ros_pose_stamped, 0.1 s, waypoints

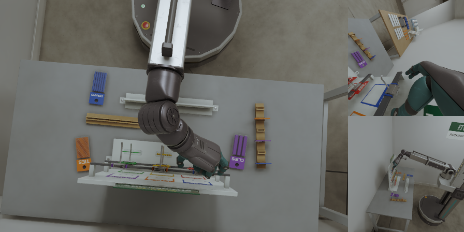R 791 286 1176, 52 14 -84, -22 97 2, 87, tips 15 -5 122, 23 99 120, 6 97 123, -8 31 78, -18 32 71. Base. Camera 777 204 2066, -9 -3 -99, -34 94 0
pose: {position: {x: 0.7907, y: 0.2858, z: 1.1764}, orientation: {x: -0.104, y: 0.954, z: 0.042, w: 0.277}}
gripper: {position: 0.0875}
thumb: {thumb_x: 0.0149, thumb_y: -0.0046, thumb_z: 0.1222}
index: {index_x: 0.0235, index_y: 0.0985, index_z: 0.1204}
middle: {middle_x: 0.0063, middle_y: 0.0972, middle_z: 0.1228}
ring: {ring_x: -0.0083, ring_y: 0.0313, ring_z: 0.0778}
little: {little_x: -0.0185, little_y: 0.0321, little_z: 0.0705}
base: {forward: 0.0000, left: 0.0000, turn_left: 0.000}

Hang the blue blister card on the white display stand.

pose: {position: {x: 0.7995, y: 0.2812, z: 1.1745}, orientation: {x: -0.060, y: 0.951, z: 0.070, w: 0.295}}
gripper: {position: 0.0725}
thumb: {thumb_x: 0.0149, thumb_y: 0.0054, thumb_z: 0.1221}
index: {index_x: 0.0235, index_y: 0.0915, index_z: 0.1224}
middle: {middle_x: 0.0063, middle_y: 0.0922, middle_z: 0.1228}
ring: {ring_x: -0.0091, ring_y: 0.0308, ring_z: 0.0772}
little: {little_x: -0.0181, little_y: 0.0321, little_z: 0.0707}
base: {forward: -0.0003, left: -0.0001, turn_left: 0.000}
